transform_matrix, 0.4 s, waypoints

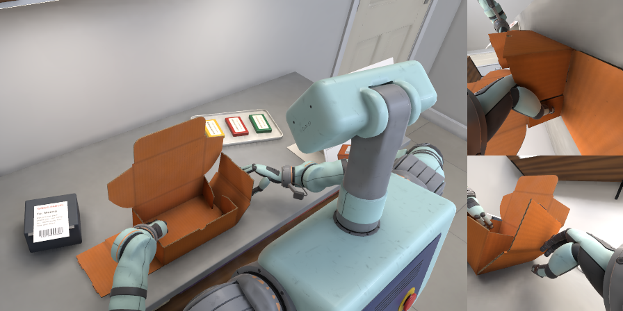R 446 -188 858, 31 67 -68, 76 25 60, 29, tips 13 19 104, 18 62 106, 4 60 105. L 489 100 831, 74 -1 -67, 1 100 0, 0, tips 9 -29 104, 17 -38 103, 3 -38 103. Base. Camera -118 450 1669, 54 -56 -63, -66 -75 10
right matrix: -0.564 0.764 0.312 0.446 0.704 0.248 0.666 -0.188 0.432 0.595 -0.678 0.858; gripper: 0.029; thumb: 0.013 0.019 0.104; index: 0.018 0.062 0.106; middle: 0.004 0.060 0.105
left matrix: -0.674 0.009 0.738 0.489 0.007 1.000 -0.006 0.100 -0.738 0.002 -0.674 0.831; gripper: 0.000; thumb: 0.009 -0.029 0.104; index: 0.017 -0.038 0.103; middle: 0.003 -0.038 0.103
base: 0.000 0.000 0.000

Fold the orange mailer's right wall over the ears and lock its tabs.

right matrix: -0.743 0.571 0.348 0.448 0.642 0.463 0.611 -0.176 0.188 0.678 -0.711 0.867; gripper: 0.025; thumb: 0.013 0.019 0.105; index: 0.019 0.053 0.105
left matrix: -0.637 0.007 0.771 0.492 0.003 1.000 -0.006 0.099 -0.771 -0.001 -0.637 0.836; gripper: 0.001; thumb: 0.018 -0.065 0.085; index: 0.015 -0.020 0.093; middle: 0.005 -0.030 0.098
